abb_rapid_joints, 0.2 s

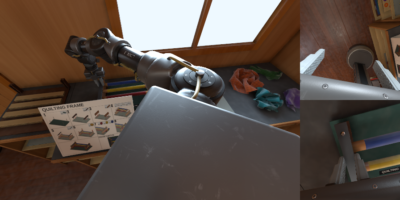R joints 87 25 -121 32 -72 25 -24, 644 -437 124, -5 -1 -100, -81 -58 4, 21. L joints 135 33 -130 94 -76 35 142, 539 334 417, 0 0 -100, 0 -100 0, 110. Torso joints 863. Base. Head -64 53. Camera 83 -65 701, 26 -55 -79, -90 -44 0
T_ROB_R: MoveAbsJ [86.9,24.5,-120.5,32.3,-72.1,25.0,-23.5], vmax, fine, tool0;
T_ROB_R: g_MoveTo 20.7;
T_ROB_L: MoveAbsJ [134.8,33.0,-130.1,93.6,-75.8,35.4,141.8], vmax, fine, tool0;
T_ROB_L: g_MoveTo 110.0;
Set_torso [863.1];
Set_base [0.0,0.0,0.0];
Set_head [-64.2,52.7];

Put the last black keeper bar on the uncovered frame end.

T_ROB_R: MoveAbsJ [86.7,28.8,-115.4,40.0,-70.2,18.1,-20.4], vmax, fine, tool0;
T_ROB_R: g_MoveTo 0.0;
T_ROB_L: MoveAbsJ [134.8,32.8,-130.0,93.5,-75.9,35.5,141.9], vmax, fine, tool0;
